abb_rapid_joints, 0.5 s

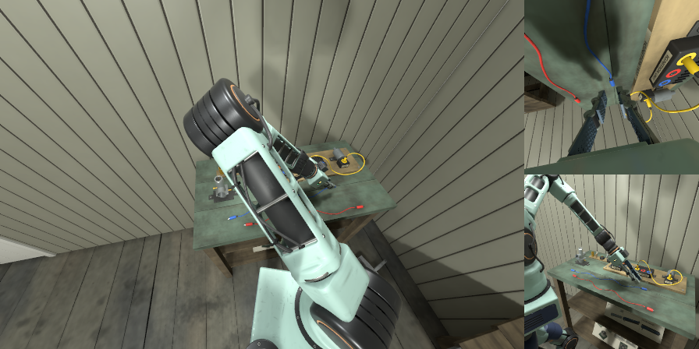R joints -56 52 -50 125 -34 12 -61, 495 -82 65, 32 -62 -72, 90 44 2, 25. Torso joints 351. Base. Camera -4 146 682, 63 9 -77, 14 -99 0
MoveAbsJ [-56.0,52.5,-49.7,124.5,-33.5,12.4,-61.1], vmax, fine, tool0;
g_MoveTo 24.9;
Set_torso [351.0];
Set_base [0.0,0.0,0.0];

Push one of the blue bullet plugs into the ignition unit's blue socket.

MoveAbsJ [-55.9,54.1,-49.2,124.1,-33.5,12.0,-60.8], vmax, fine, tool0;
Set_base [-0.1,-0.1,0.0];
